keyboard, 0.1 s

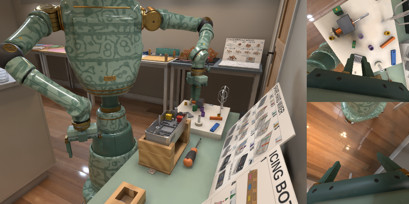R -281 509 680, 0 100 0, 96 0 29, 110. L 214 362 938, 0 100 -1, 42 0 -91, 23. Base. Camera 1283, 0 38 92, 100 0 0

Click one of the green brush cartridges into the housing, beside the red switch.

L> d4 f8 w7 q1
